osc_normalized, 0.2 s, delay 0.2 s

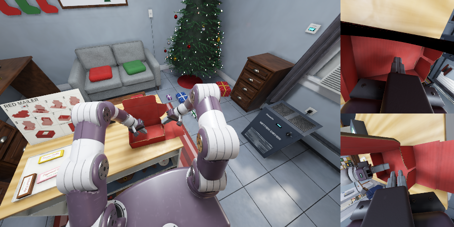R 469 -155 907, 22 68 -70, -5 -71 -70, 8. L 481 -13 844, -3 -42 -91, -7 -90 43, 0. Base. Head -21 49. Camera 16 -29 1546, 61 -23 -76, -36 -93 0

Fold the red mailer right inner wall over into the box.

[-0.020, -0.250, -0.116, -0.013, -0.047, -0.002, 0.73, -0.008, -0.012, -0.062, 0.000, 0.000, 0.000, 1.00, 0.000, 0.000, 0.000, 0.000, 0.000]
